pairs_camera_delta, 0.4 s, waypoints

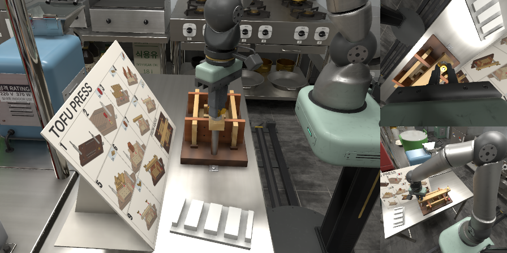R 63 -39 735, -1 83 55, -67 40 -62, 17. Camera 522, 1 -84 -55

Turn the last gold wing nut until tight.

position x=-2 y=-2 z=-1 rotation rx=+0.0 ry=+0.6 rz=+0.4 grip=+17
